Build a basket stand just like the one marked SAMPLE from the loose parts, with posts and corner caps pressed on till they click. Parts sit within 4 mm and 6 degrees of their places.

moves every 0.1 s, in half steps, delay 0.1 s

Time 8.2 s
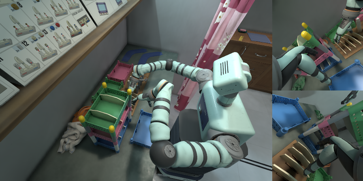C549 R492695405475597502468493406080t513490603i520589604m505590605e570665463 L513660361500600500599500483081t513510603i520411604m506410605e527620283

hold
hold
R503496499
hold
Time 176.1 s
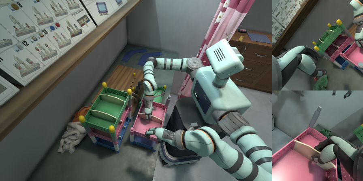C549 R527682352522597489464497407012t513525605i521549606m506551605e532653452 L523637302472596508590529467038t512486604i520435605m506435605e617616252

R502482501i500503501
R503462504i500501501
R501434512
R499414522501504503500t500498500i500502500m500502500
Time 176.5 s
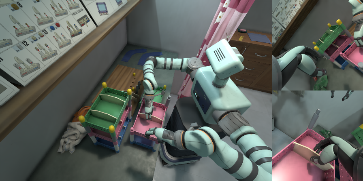C549 R527678352522597488464497407018t513524605i520555605m506555605e532650452 L523637302472596508590529467038t512486604i520435605m506435605e617616252

R492432553503512504500t500492500i500508500m500508500
R484462585505518503500t500490500i500510500m500510500
R480492601507522504500
R480514605506524506500
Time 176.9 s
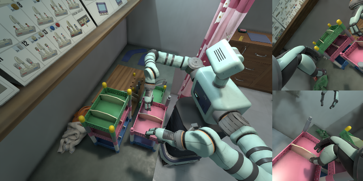C549 R525664363519598489457498410030t513518605i520561606m506561605e535640461 L523637302472596508590529467038t512486604i520435605m506435605e617616252

R480522605506524506500
R480522605507524504500
R481520603509522505500
R479522602509522505500
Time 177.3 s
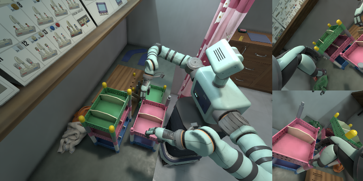C549 R520668386513599490441499419038t512514605i520565606m506565605e544639480 L523637302472596508590529467038t512486604i520435605m506435605e617616252

R480522605507524504500
R480522605508524506500
R479520602508524506500
R479520602507524504500
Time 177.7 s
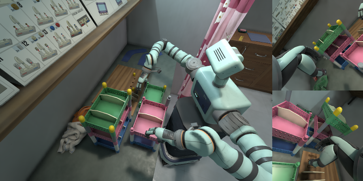C549 R514674409507600493427500431038t512514605i520565606m506565605e559637496 L523637302472596508590529467038t512486604i520435605m506435605e617616252

R480520601507524504500
R481524599508522506500
R482538593508520506500
R485554578507518504500
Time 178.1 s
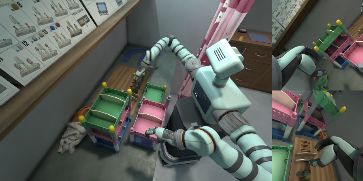C549 R509679432502600497416500445038t512514605i520565606m506565605e573634505 L523637303472596508590529467038t512486604i520435605m506435605e617616252

R492572548504512502500
R497580519
R500564504
R502542501
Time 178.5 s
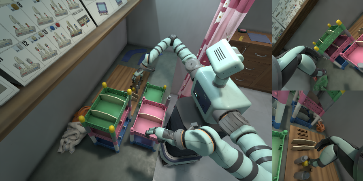C549 R507695443500600499412500453038t512514605i520565606m506565605e577636507 L523637303472596508590529467038t512486604i520435605m506435605e617616252

R503522499
R503508499
hold
R503498499
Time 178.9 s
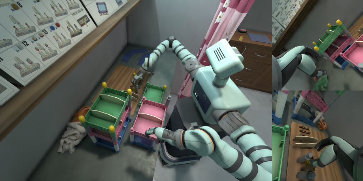C549 R507701443500600500412500453038t512514605i520565606m506565605e576639507 L523637303472596508590529467038t512486604i520435605m506435605e617616252

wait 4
R503496499
hold
hold
R504514497502502501500
R504532497
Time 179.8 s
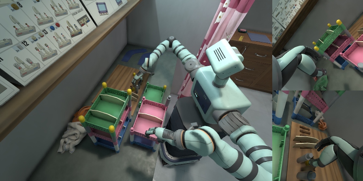C549 R507701443500600500412500453038t512514605i520565606m506565605e576639507 L523637303472596508590529467038t512486604i520435605m506435605e617616252

R503548499
R502558501t500505500i500496500m500497500
R502550501t500507500i500494500m500495500
R502532501i500494500m500495500
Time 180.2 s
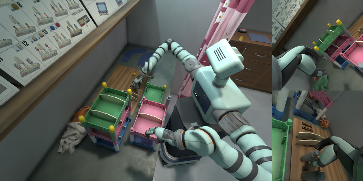C549 R507712443500600500411500454037t513514605i520564606m506564605e574645507 L523637302472596508590529467038t512486604i520435605m506435605e617616252

R503514499t500506500i500494500m500495500
R503502499t500505500i500494500m500495500
Rt500505500i500494500m500495500
Rt500504500i500494500m500495500
